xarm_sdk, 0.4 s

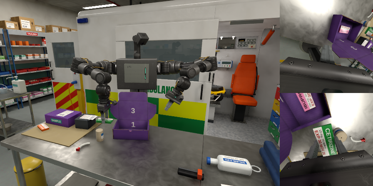R 541 -177 124, 0 0 -100, 99 -11 0, 49. L 462 240 185, 0 -49 -87, -1 -87 49, 0. Base. Camera 1542 139 586, -96 -8 -26, -8 100 -1
right.set_servo_cartesian([540.6, -177.5, 124.2, 179.7, 0.0, 83.5])
right.set_gripper_position(379)
left.set_servo_cartesian([461.6, 240.1, 184.9, 150.5, -0.1, -0.3])
left.set_gripper_position(0)
base.move(0.0, 0.0, 0.0)

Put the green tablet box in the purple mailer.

right.set_servo_cartesian([515.0, -57.2, 124.2, 180.1, 0.1, 88.0])
right.set_gripper_position(364)
left.set_servo_cartesian([461.7, 240.2, 184.8, 150.5, -0.1, -0.3])
base.move(-0.1, 0.0, 0.0)
